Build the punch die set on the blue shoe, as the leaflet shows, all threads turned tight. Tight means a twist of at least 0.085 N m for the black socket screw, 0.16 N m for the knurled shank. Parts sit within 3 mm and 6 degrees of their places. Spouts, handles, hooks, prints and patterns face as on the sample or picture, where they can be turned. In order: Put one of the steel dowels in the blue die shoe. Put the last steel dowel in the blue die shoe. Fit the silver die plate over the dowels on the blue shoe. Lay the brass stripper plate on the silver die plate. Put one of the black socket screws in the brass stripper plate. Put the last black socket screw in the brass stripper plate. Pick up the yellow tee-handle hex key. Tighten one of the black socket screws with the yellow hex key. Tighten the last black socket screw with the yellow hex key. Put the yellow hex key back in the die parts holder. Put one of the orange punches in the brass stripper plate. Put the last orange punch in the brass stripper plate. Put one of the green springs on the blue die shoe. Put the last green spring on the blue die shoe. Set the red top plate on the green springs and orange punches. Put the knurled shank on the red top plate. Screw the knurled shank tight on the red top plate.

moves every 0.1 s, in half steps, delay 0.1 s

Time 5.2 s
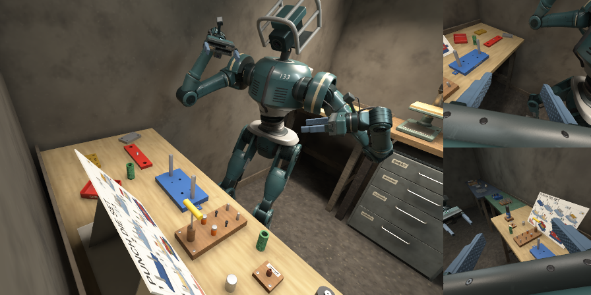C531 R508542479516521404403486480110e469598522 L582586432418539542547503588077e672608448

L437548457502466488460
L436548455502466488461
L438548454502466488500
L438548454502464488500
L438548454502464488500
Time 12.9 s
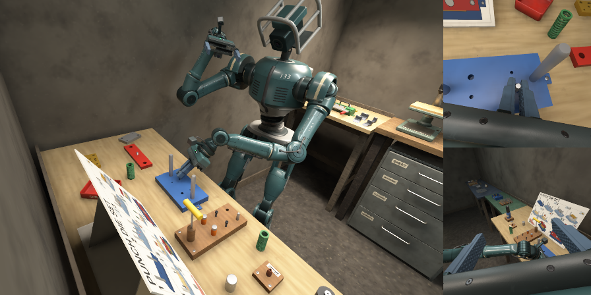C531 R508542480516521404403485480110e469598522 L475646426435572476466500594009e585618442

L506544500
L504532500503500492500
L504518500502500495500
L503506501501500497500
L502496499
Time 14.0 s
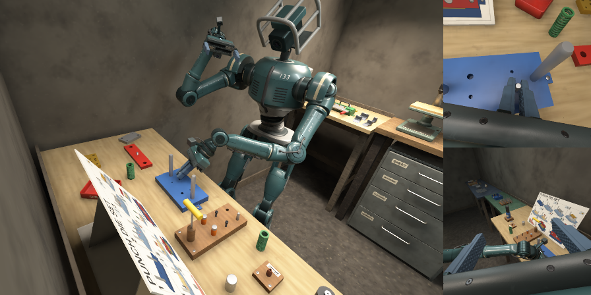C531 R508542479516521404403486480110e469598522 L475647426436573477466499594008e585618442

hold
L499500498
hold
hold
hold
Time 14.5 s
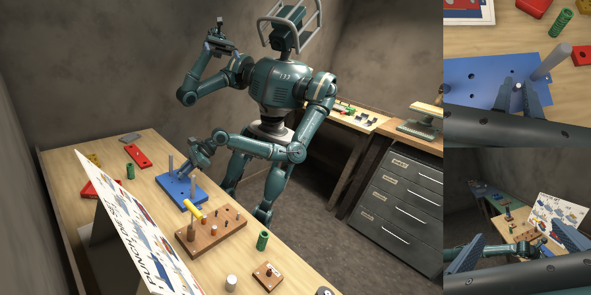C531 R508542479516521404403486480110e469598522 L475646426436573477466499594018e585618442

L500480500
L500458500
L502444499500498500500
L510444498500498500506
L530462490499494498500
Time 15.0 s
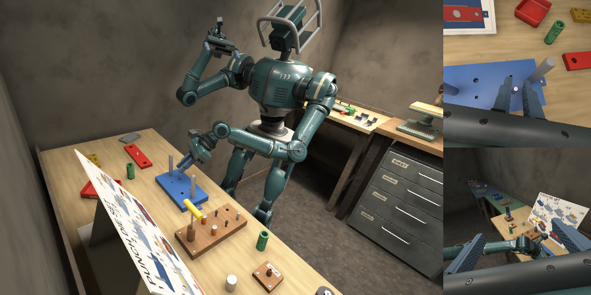C531 R508542479516521404403486480110e469598522 L476637426436573477465500594019e584616440

L552484479501488497500
L572500471502484499500
L587504464502482499500
L596506459501480497500
L593506453501478497500
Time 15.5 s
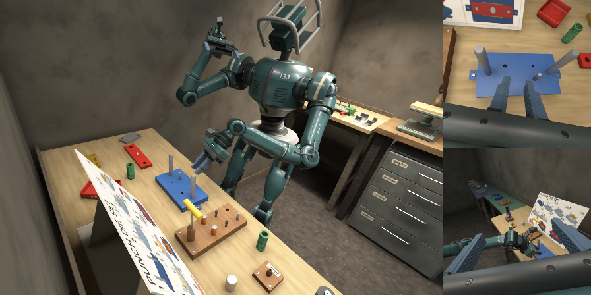C531 R508542479516521404403486480110e469598522 L493634419440574469454499589024e595618435

L588506445501478497500
L582506436501478497500
L576506426503478497500
L568506418504478498500
L561504412502478499500
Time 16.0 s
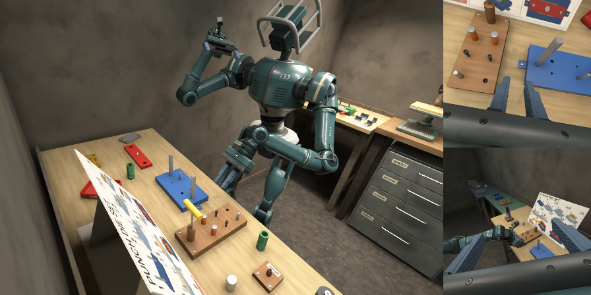C531 R508542479516521404403486480110e469598522 L515635402449576459437499577024e613619431

L555504413501478497500
L548504422501482497500
L538506435499486498500
L524518458500490500500
L512524478500494500500
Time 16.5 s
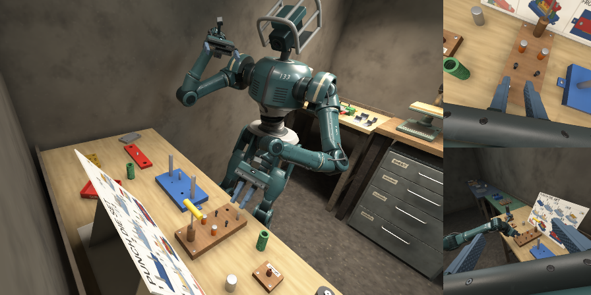C531 R508542479516521404403486480110e469598522 L528637381457577452425500566024e620616428

L505520491
hold
hold
hold
L500516500
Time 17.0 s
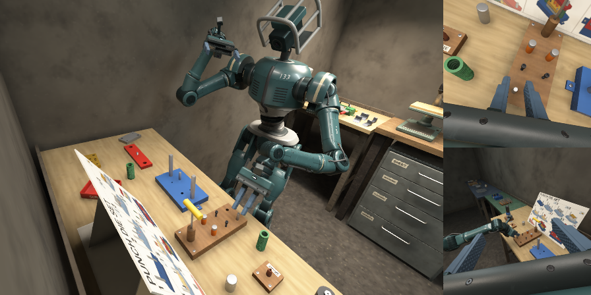C531 R508542479516521404403486480110e469598522 L529641380458577451424499565024e621616429

L500532500
L499538503
L501532502500498500500
L500520500
hold
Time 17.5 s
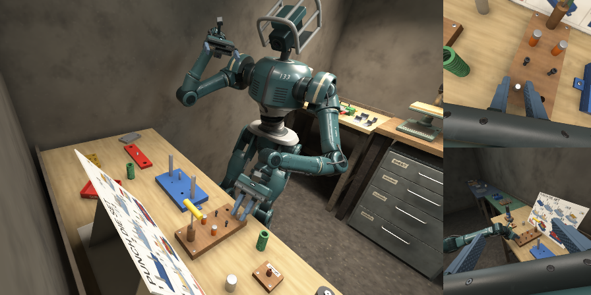C531 R508542479516521404403486480110e469598522 L529648380459577451423500564024e622619431

hold
L500500500500500500476
hold
hold
hold
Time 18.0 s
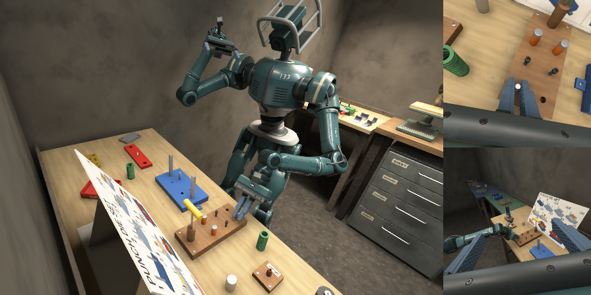C531 R508542479516521404403486480110e469598522 L529648380459577451423500564010e622619431

hold
hold
L500478500
L499456503
L497436503
L491428506
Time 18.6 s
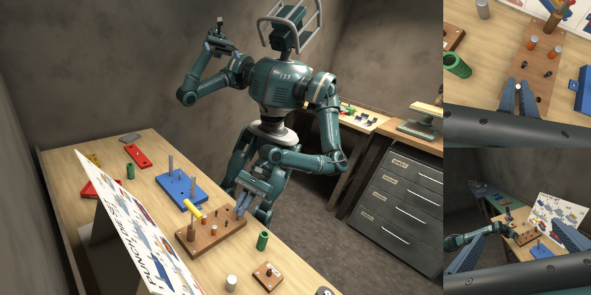C531 R508542479516521404403486480110e469598522 L529642380459577451423500564009e621618430

L467426515
L443434530
L426446541
L419456544e427464491
L415462546e431448485
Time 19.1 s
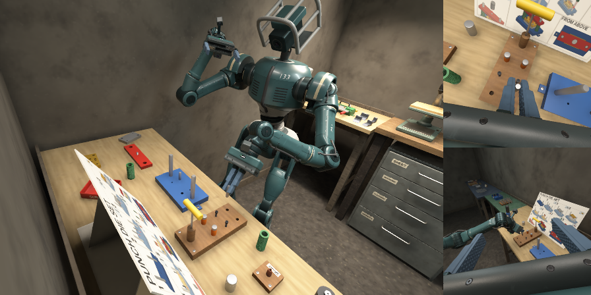C531 R508542479516521404403486480110e469598522 L516625387459577451423500564009e609612427

L414462544e430440487
L417462545e428442497
L417464545e426440504
L415478546e424450516
L417496545e429456522
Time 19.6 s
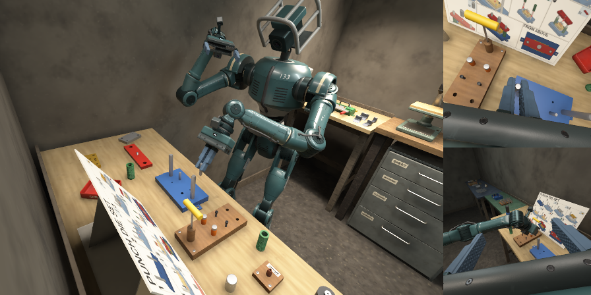C531 R508542479516521404403486480110e469598522 L493615399459577451423500564009e590597425

L435534535e448486526
L457566522e472506520
L480580510e487512510
L494570502
L500564500
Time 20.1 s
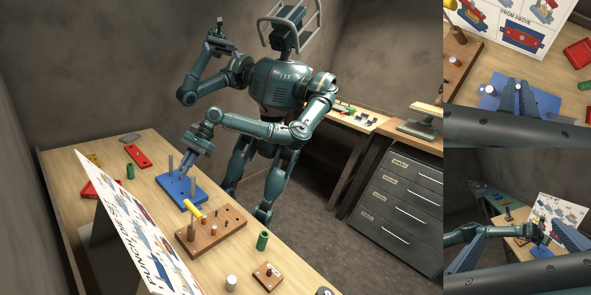C531 R508542479516521404403486480110e469598522 L480630406459577451423500564009e578594431

L500562500
L500554500e500512504
L500544500
L502522499e499498498
Le498494496
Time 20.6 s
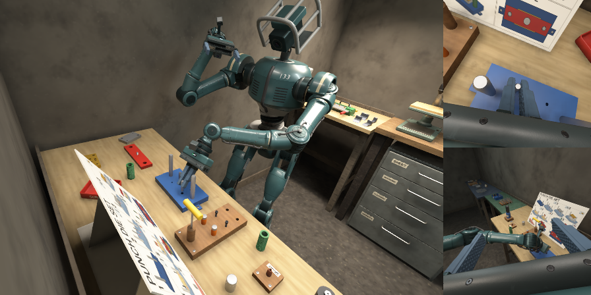C531 R508542479516521404403486480110e469598522 L481643406459577451423500564009e579597432

L499498498
hold
hold
L499506503499500498500
L499510503
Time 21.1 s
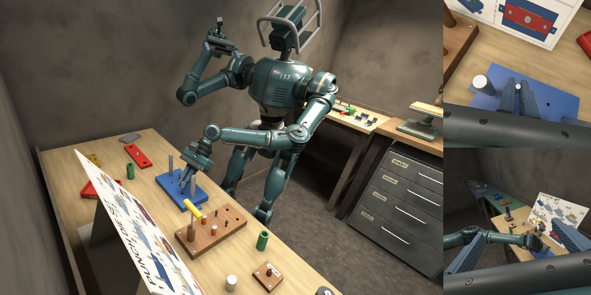C531 R508542479516521404403486480110e469598522 L480642406459577451423500564009e579597431

L499512503
L500512500
hold
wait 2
L500512500502500499500
L503522501504500498500
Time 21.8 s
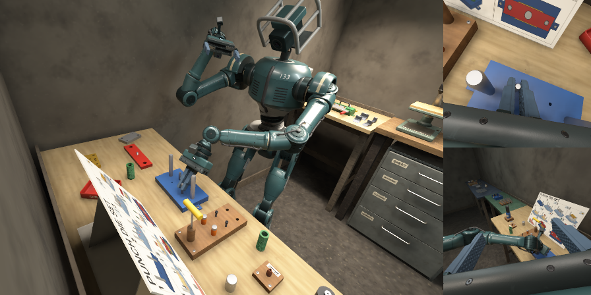C531 R508542479516521404403486480110e469598522 L480645406459577451423501564009e578597432

L503534501
L503544503505500496500
L503548503
L503556503508500493500
L503552503
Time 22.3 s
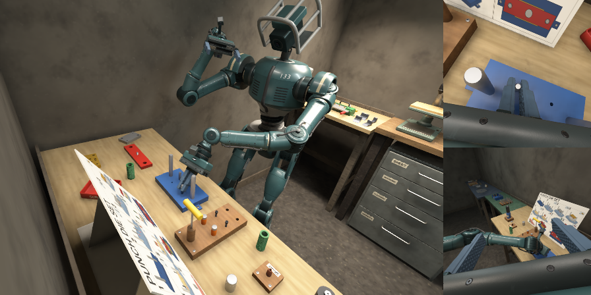C531 R508542480516521404403485480110e469598522 L480647406459576450423500564009e578598433

L503542503507500495500
L503528503505500496500
L503514503503500497500
L503502501502500499500
L501492502
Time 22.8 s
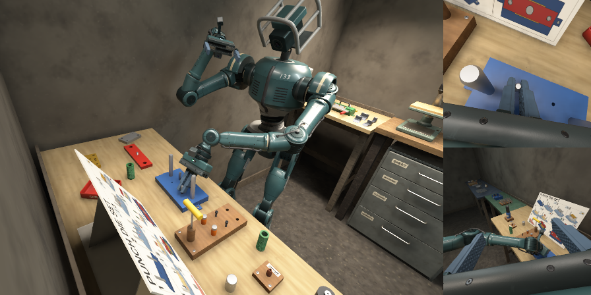C531 R508542479516521404403486480110e469598522 L480648406459577451423500564009e578599433

L501490502500500500500
hold
hold
L501490502500500500510
hold
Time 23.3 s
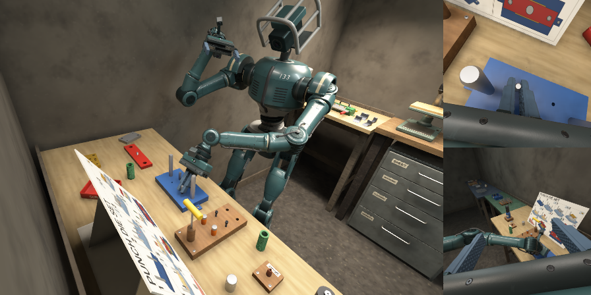C531 R508542479516521404403486480110e469598522 L480648406459577451423500564010e578599433

hold
hold
hold
hold
L500480500
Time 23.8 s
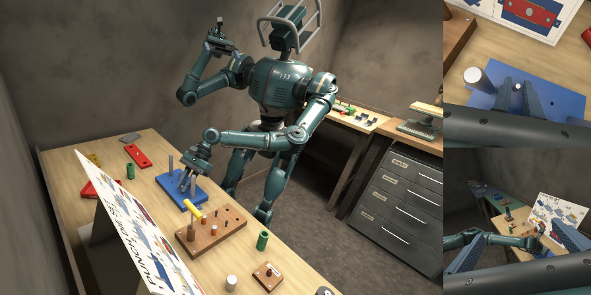C531 R508542479516521404403486480110e469598522 L481646406459577451423500564019e578598433

L500458500
L503444501
L507446506500502500500
L520462518500506500500
L539482532502510499500
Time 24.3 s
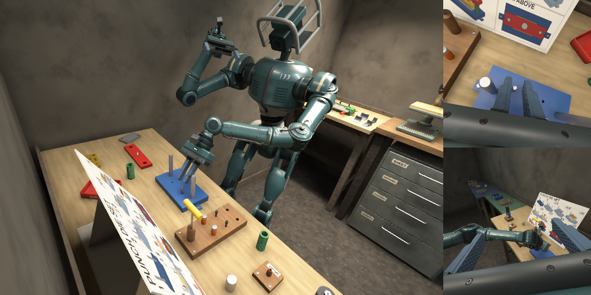C531 R508542479516521404403486480110e469598522 L482635407459577451424500565019e579594430

L558496546501516497500
L569502554501520497500
L575504562501520497500
L578504563502520499500
L578506563502522499500
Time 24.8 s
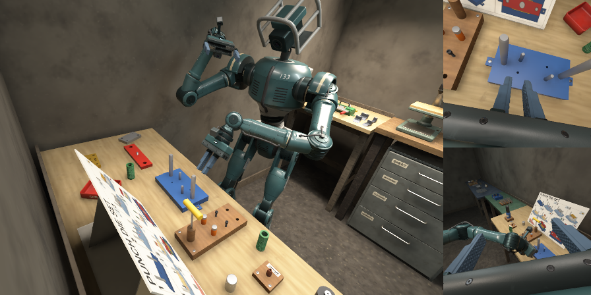C531 R508542479516521404403486480110e469598522 L500633422451578460437500578019e599597422

L580506563501522497500
L577504561501522497500
L569504558503520497500
L556504546503516497500
L537504532501510497500
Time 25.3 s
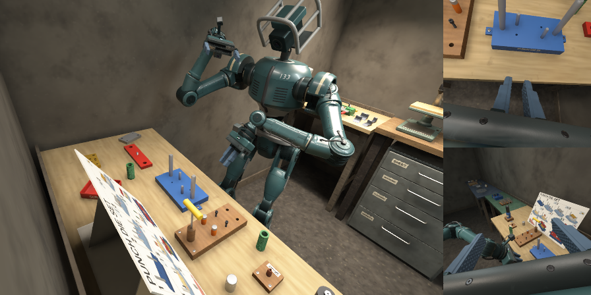C531 R508542479516521404403486480110e469598522 L519634437446579470452500588019e616599419

L519504516
L506502504500502500500
L500500500
hold
hold
B503503498
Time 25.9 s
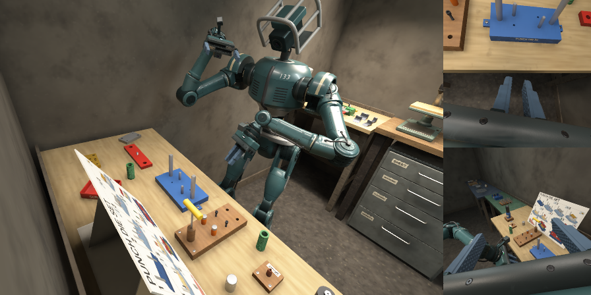C531 R508542479516521404403486480110e469598522 L522634439446579471454500589019e618599419

B508508495
B514514491
B519520487
B524525483
B529529481
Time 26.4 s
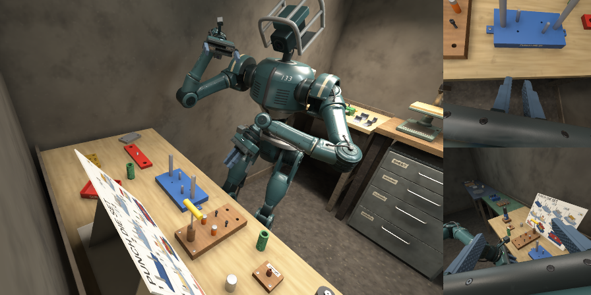C531 R507542473513521403402486483110e470598517 L520634432445579473457501590019e616599411

B532531479
B534534477
B536535476
B536536476
B535535476
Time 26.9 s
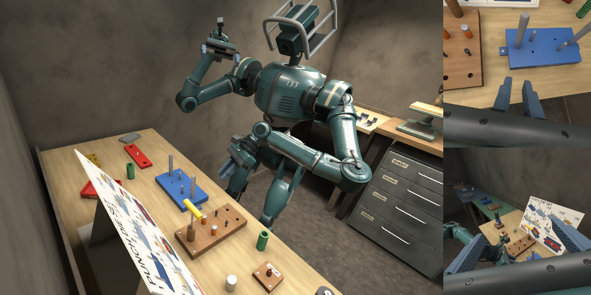C531 R505542452504521402401486492110e472598499 L513634410442579478465500594019e606599379

B534533477
B531530479
B528527482
B523523485
B518519488
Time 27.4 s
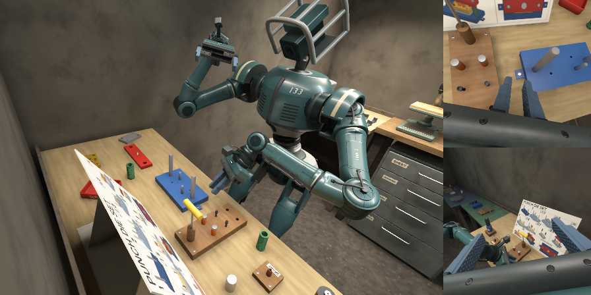C531 R501542435497522402401486500110e471598485 L507634393441579483472500596019e597599355

B512513491
B507507495
hold
hold
hold
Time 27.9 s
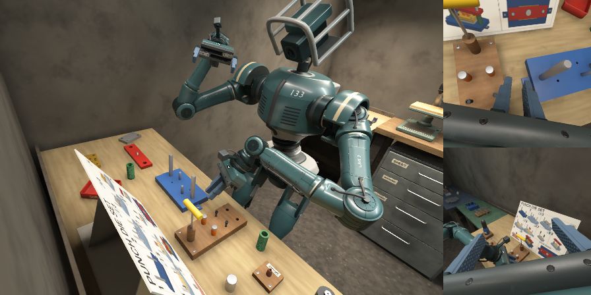C531 R500542432495521402401486501110e471598482 L505634390441579484474500597019e595599350

hold
hold
L507490491
L518480480
L528466469
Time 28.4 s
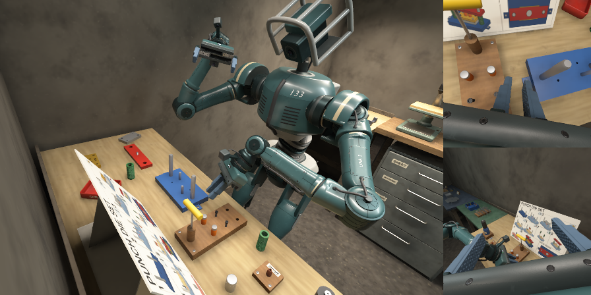C531 R500542432495521402401486501110e471598482 L507632388441579484474500597019e597597349

L534460462
L535456458
L534458460
L527468470
L518478480
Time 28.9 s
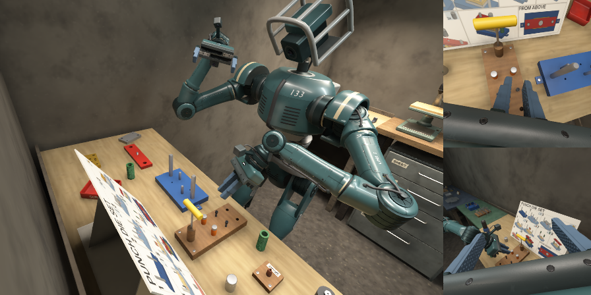C531 R500542432495521402401486501110e471598482 L515622378441579484474500597019e607591345

L509488490
hold
hold
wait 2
R497494497497502497500
R491488495493506492500e500498504
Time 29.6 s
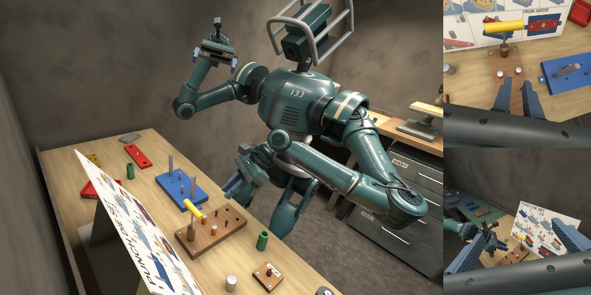C531 R500542432495521402401486502110e471598482 L516620376441579484474500597019e611589344

R485480491491510489500e492496512
R478470488485512485500e493494514
R472458483478516479500e493494514
R465450482473518476500e492494518
R459442484469520476500e489494522
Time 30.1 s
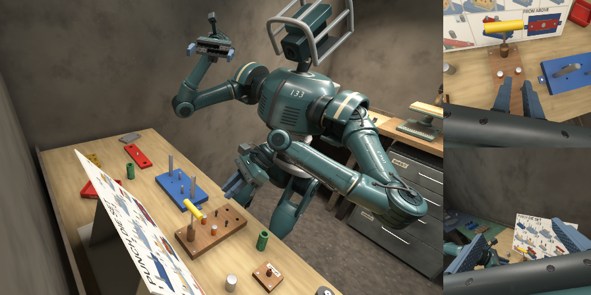C531 R494534429487509401401501514110e470597484 L516620376441579484474501597019e611589344

R452436487463520474500e488492529
R447430491457520474500e488490533
R446424496452520478500e488490535
R449420501448518483500e489486537
R454418508446514490500e489490537
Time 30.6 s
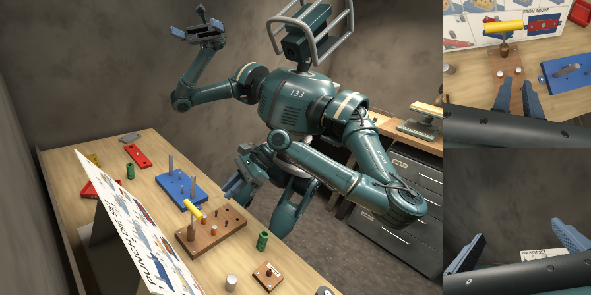C531 R481515426468477408408530525110e467594492 L516620376441579484474501597019e611589344

R461420516445510497500e491488541
R473422519446504505500e490484545
R490430519450498514500e491484547
R505442513458490524500e494484548
R521460504467484531500e495484552
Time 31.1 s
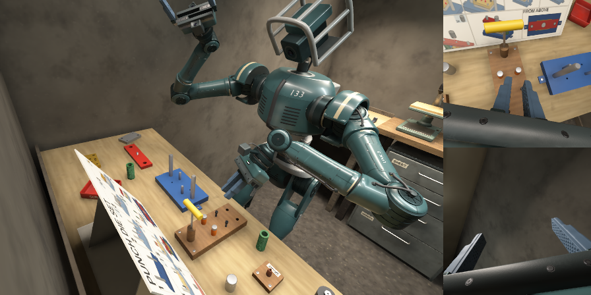C531 R474495430467437430408537511110e464590503 L516620376441579484474500597019e611589344

R535482495480480536500e497482551
R544508480495478541500e499482550
R544536465511476543500e500482554
R539568452527476541500e503482550
R525598444543478536500e505482550
